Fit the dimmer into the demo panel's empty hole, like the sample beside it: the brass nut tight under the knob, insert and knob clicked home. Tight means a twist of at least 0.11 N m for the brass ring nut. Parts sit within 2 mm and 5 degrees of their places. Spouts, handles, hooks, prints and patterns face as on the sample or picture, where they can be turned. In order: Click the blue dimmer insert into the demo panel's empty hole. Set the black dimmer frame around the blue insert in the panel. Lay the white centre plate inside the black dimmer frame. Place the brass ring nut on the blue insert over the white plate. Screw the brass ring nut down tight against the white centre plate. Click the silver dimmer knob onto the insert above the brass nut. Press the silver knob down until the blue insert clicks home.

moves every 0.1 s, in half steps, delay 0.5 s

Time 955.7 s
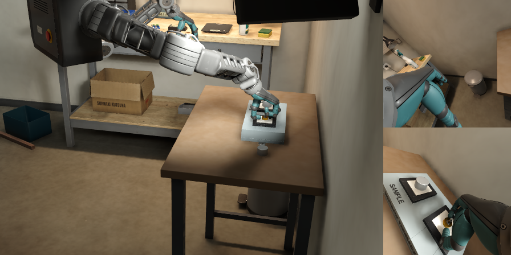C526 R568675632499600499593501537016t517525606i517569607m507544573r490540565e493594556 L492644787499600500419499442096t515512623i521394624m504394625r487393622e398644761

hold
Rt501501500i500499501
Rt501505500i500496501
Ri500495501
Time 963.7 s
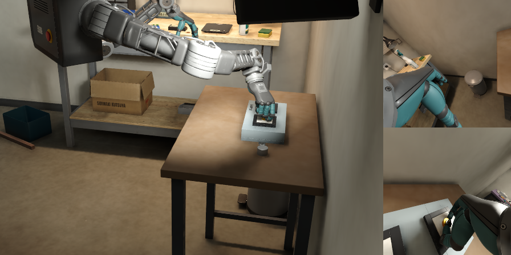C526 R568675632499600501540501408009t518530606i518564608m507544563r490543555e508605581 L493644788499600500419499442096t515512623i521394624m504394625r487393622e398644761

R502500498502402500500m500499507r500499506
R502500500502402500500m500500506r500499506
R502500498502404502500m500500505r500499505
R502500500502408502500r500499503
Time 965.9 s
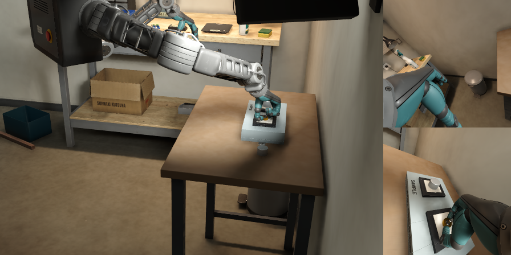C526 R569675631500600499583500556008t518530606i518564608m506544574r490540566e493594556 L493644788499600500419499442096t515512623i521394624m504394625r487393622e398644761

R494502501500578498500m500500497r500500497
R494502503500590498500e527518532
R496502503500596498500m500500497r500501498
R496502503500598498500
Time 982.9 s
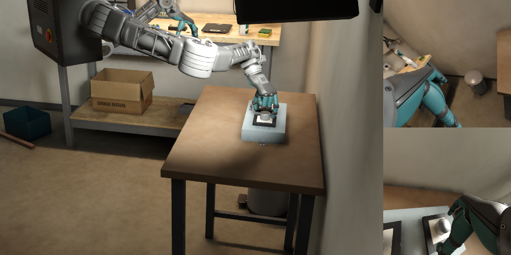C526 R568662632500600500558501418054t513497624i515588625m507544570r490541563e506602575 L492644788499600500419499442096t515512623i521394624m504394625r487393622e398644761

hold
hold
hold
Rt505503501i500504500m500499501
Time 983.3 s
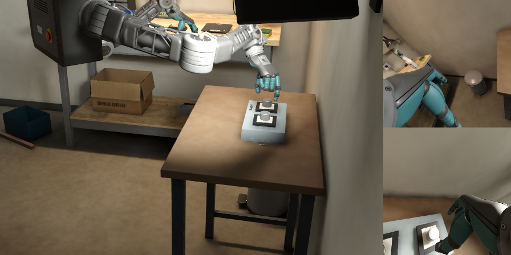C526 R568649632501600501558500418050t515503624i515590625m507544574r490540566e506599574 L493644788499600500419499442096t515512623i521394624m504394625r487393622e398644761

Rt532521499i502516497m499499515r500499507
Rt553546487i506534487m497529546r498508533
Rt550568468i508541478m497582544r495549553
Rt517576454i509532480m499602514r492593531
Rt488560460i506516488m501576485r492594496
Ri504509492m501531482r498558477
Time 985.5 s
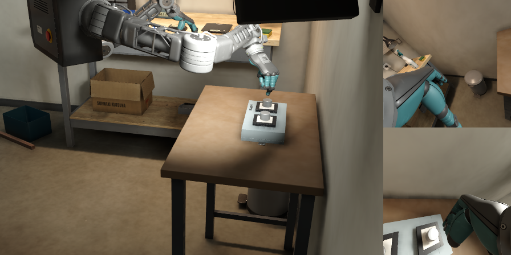C526 R568650632500600501558500418000t521545580i517547624m506543574r490540567e506599574 L493644787499600500419499442096t515512623i521394624m504394625r487393622e398644761

hold
hold
hold
R500500500
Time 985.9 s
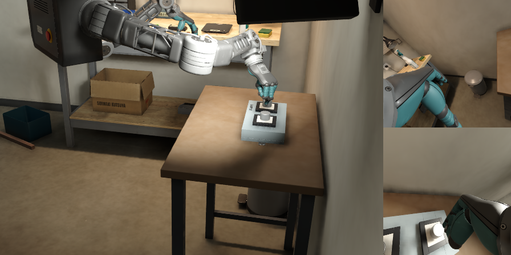C526 R568660632500600500558500418000t521544580i517548624m506543574r490540566e506601575 L492644788499600500419499442096t515512623i521394624m504394625r487393622e398644761

hold
R500504500
R500508500
R500512500
R500512500
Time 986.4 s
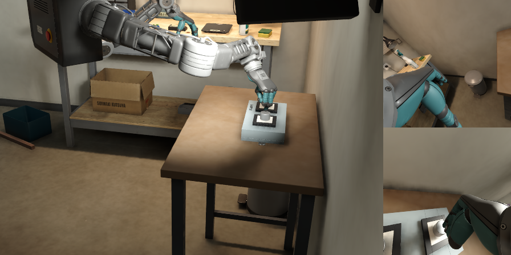C526 R568663632500600501558500418000t521544580i517548624m506543574r490540566e506602576 L493644787499600500419499442096t515512623i521394624m504394625r487393622e398644761

R500512500
R498514500i500501500
R496518503
R496522503i500502501
R495526505i500502501
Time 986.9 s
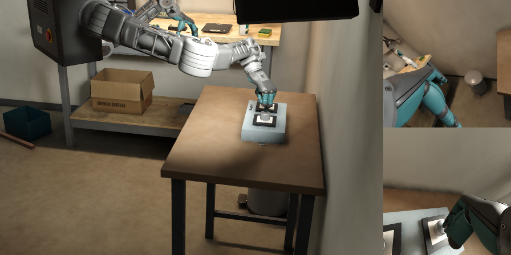C526 R568665632500600501558500418000t521544580i517547624m506543574r490540566e506602576 L493644788499600500419499442096t515512623i521394624m504394625r487393622e398644761

R495530505
R493532507i499505502
R493534507501498504500i499507503
R491530509
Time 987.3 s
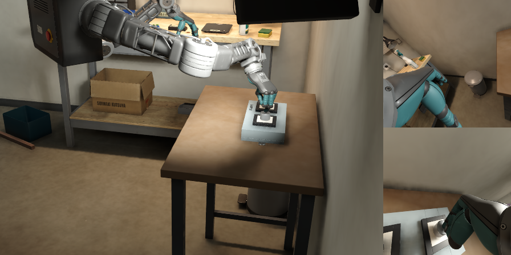C526 R568665631501600500557500418000t521544580i518545623m506543574r490540566e506603576 L493644787500600500419499442096t515512623i521394624m504394625r487393622e398644761

R491524509i498509503
R491520509i498510503
R493516507
R495512505i498510503
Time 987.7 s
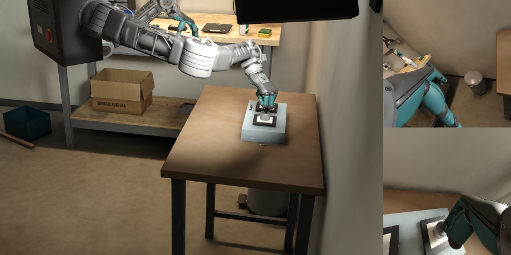C526 R569666631502600500557499418000t521544580i518541622m506543574r490540566e506603575 L493644787500600499419499442096t515512623i521394624m504394625r487393622e398644761

R497506505i498510503
R496502503i498511503
R498502500i498511503
Ri498511503
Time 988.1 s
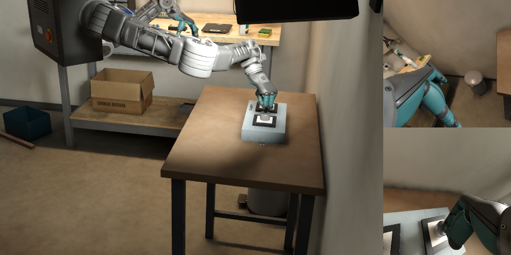C526 R568666631501600501558500418000t520543580i518544623m506543574r490540566e506603575 L493644787500600500419499442096t515512623i521394624m504394625r487393622e398644761

hold
hold
R499492496i499508502
R499478496
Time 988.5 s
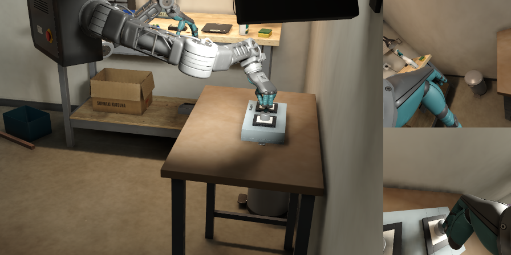C526 R568665632500600501558501419000t521544580i517548624m506543574r490540566e506603576 L493644788499600500419499442096t515512623i521394624m504394625r487393622e398644761

R500458498i500501500
R500444502i501495499
R500434502
R502430500i501495499e501474494
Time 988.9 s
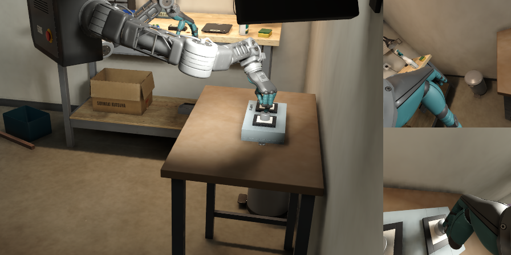C526 R568665632500600501558501419000t521544580i517550625m506543574r490540566e506603576 L493643788499600500419499442096t515512623i521394624m504394625r487393622e398644761

R502440498i500495499
R500452500
R500476502
R500490500
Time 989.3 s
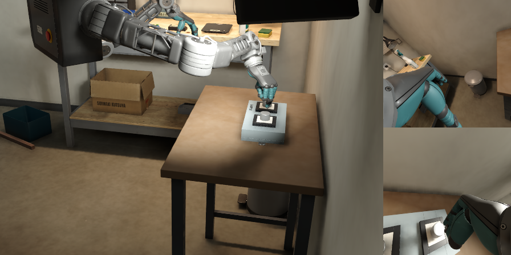C526 R568656632500600501558501419000t521544580i517554626m506543574r490540566e506600575 L493644788499600500419499442096t515512623i521394624m504394625r487393622e398644761

hold
hold
hold
Rt500501508i499509502m500500504r500500501
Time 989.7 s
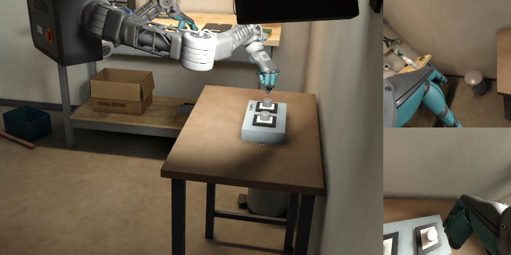C526 R568645632500600501558501419000t521544580i517548625m506543574r490540566e507597574 L493644787499600500419499442096t515512623i521394624m504394625r487393622e398644761

Rt498492529i499527505m499505522r500499513
Rt496468542i500546502m498527543r499508537
Rt495449533i501542498m498552544r497544553
Rt497454515i502531495m499552527r498561541
Rt499472501i503515496m500533509r499552517
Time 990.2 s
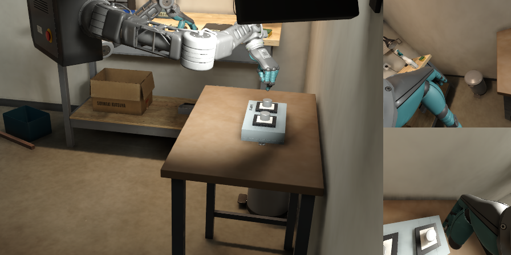C526 R568644632500600501558501419000t521544582i517550625m506543575r490540566e506597574 L493644788499600500419499442096t515512623i521394624m504394625r487393622e398644761

Rt500489498i504507498m500518500r500529500
Rr500513498
Rm500505499
hold
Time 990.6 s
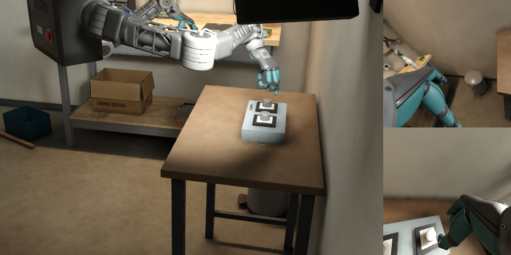C526 R568644632500600501558501419080t515499625i517599626m504589625r488576622e507597574 L493644788499600500419499442096t515512623i521394624m504394625r487393622e398644761

hold
hold
hold
hold
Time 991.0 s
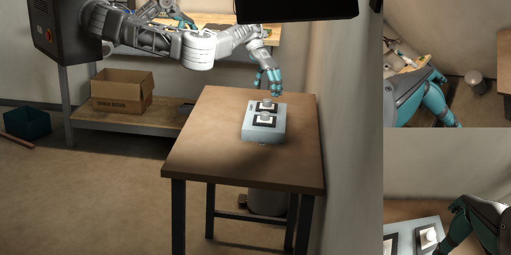C526 R568644632500600501558501419096t516488623i521606624m504606626r488606622e507597574 L493644788499600500419499442096t515512623i521394624m504394625r487393622e398644761

hold
hold
hold
hold
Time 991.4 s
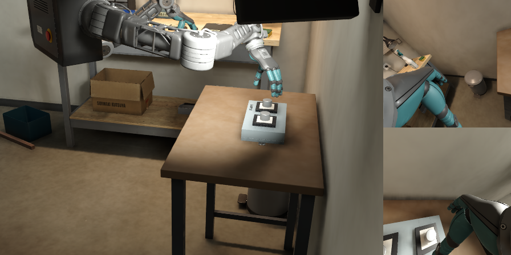C526 R568644632500600501558501419096t516488623i521606624m504606626r488607622e507597574 L493644788499600500419499442096t515512623i521394624m504394625r487393622e398644761

hold
hold
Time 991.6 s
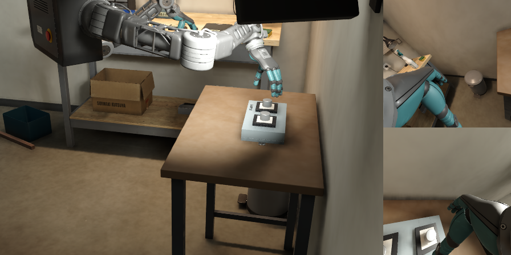C526 R568644632500600501558501419096t516488623i521606624m504606626r488607622e507597574 L493644788499600500419499442096t515512623i521394624m504394625r487393622e398644761

hold
hold
hold
hold
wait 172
done
